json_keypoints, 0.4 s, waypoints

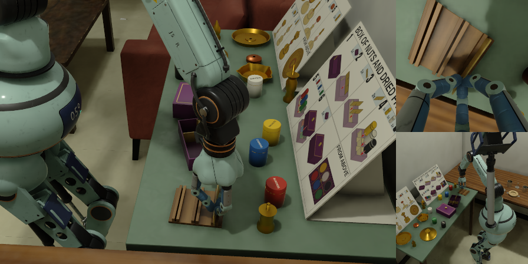R 454 -306 819, -1 -1 -100, 100 -5 0, 0, tips 0 -9 146, 5 4 146, -6 4 146. Base. Camera 460 -941 1476, -6 80 -60, 100 7 0
{"arm": {"points": [454.6, -305.6, 939.2, 444.0, -305.9, 819.3, 463.9, -306.9, 819.2], "thumb": [0.0, -8.7, 146.3], "index": [5.0, 4.1, 145.8], "middle": [-6.1, 4.1, 145.7]}, "base": [0.0, 0.0, 0.000]}

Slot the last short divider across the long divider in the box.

{"arm": {"points": [452.5, -299.8, 984.0, 432.2, -297.0, 864.1, 471.5, -304.1, 863.9], "thumb": [0.0, 12.8, 133.5], "index": [-18.2, -10.9, 126.6], "middle": [17.2, -10.5, 126.1]}, "base": [-0.8, -0.2, 0.000]}
